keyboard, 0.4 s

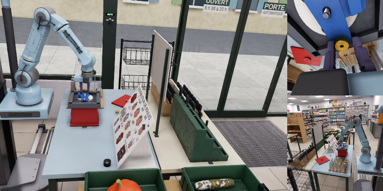R -289 644 1417, 1 100 0, -100 1 4, 32. Base. Camera 1625, 4 42 91, 100 -9 0

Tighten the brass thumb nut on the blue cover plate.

> d11 r27 w2
